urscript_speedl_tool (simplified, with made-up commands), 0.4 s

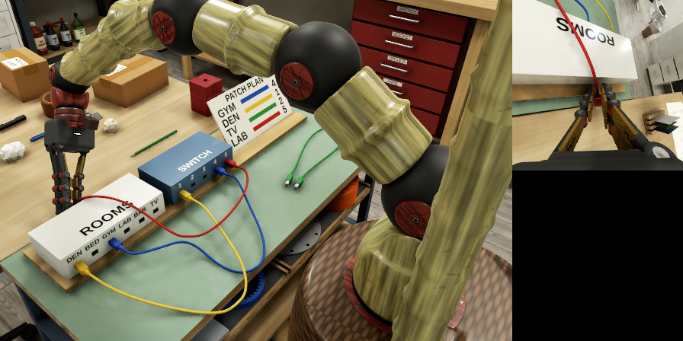R -389 625 703, 4 74 -68, -58 -53 -61, 14. Base. Camera 670, 0 60 80, 100 0 0

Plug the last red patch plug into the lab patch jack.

speedl(in_tool([0.008, 0.008, -0.013, 0.02, -0.01, -0.03]), a=5)
rq_move(254)
set_base([0.000, 0.000, 0.000])
